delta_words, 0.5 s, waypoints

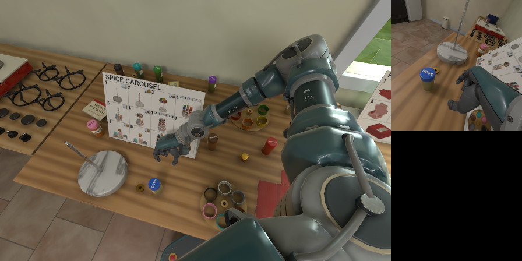R -115 657 278, -10 94 -31, -97 -2 23, 29, tips 15 16 124, 15 78 125, 6 44 74, -10 40 66, -22 39 60. Base. Head -29 57. Camera 743, 0 84 54, 100 0 0

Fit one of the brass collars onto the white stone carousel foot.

R left 90 down 28 near 52 tipnear 7 ccw 15 close 1t500500500i500500500m500500500r500500501l500500500 B500500500
